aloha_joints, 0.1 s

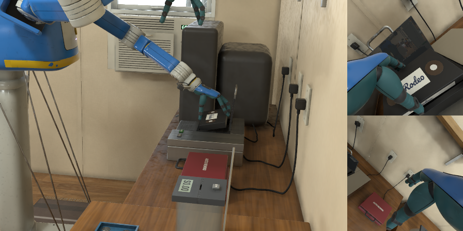R joints 67 68 -32 119 -109 98 -123, 531 -211 530, 0 0 -100, 100 0 0, 96, tips 15 -12 123, 21 106 124, 4 106 125. L joints 41 48 -64 84 15 -35 71, 659 190 124, 23 -9 -97, -97 8 -23, 96, tips 15 13 123, 21 -103 125, 4 -101 125. Torso joints 694. Base. Camera 613 -1688 630, -6 96 -26, 100 7 3
[0.713, 0.839, -1.115, 1.459, 0.255, -0.607, 1.237, 1.00, 0.015, 0.013, 0.123, 0.021, -0.103, 0.125, 0.004, -0.101, 0.125, 1.163, 1.194, -0.564, 2.080, -1.910, 1.709, -2.144, 1.00, 0.015, -0.012, 0.123, 0.021, 0.106, 0.124, 0.004, 0.106, 0.125, 0.694, 0.000, 0.000, 0.000]

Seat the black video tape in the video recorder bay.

[0.709, 0.832, -1.115, 1.446, 0.256, -0.596, 1.236, 0.88, 0.017, -0.018, 0.127, 0.019, -0.090, 0.128, 0.005, -0.090, 0.126, 1.162, 1.194, -0.564, 2.081, -1.910, 1.710, -2.143, 1.00, 0.015, -0.012, 0.123, 0.021, 0.106, 0.124, 0.004, 0.106, 0.125, 0.695, 0.000, 0.000, 0.000]
